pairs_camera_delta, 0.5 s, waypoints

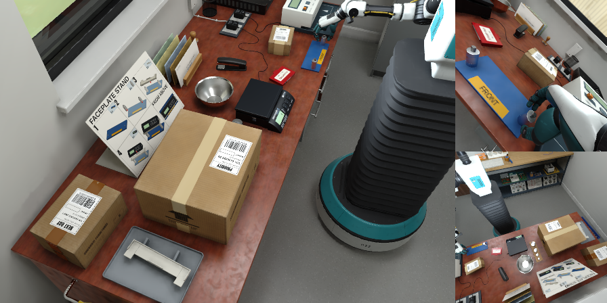R 483 -573 2012, 0 62 79, -99 -9 7, 38, tips 15 20 124, 23 73 125, 6 73 125, -10 40 66, -21 39 60. Base. Camera 1284, -1 -62 -79

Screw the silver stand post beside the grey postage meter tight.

position x=+0 y=+0 z=+0 grip=-17 thumb thumb_x=+0 thumb_y=+8 thumb_z=+0 index index_x=+0 index_y=-9 index_z=+0 middle middle_x=+0 middle_y=-10 middle_z=+0 ring ring_x=+0 ring_y=+0 ring_z=-1 little little_x=+0 little_y=+0 little_z=+0 | base forward=+0 left=+0 turn_left=+0.0
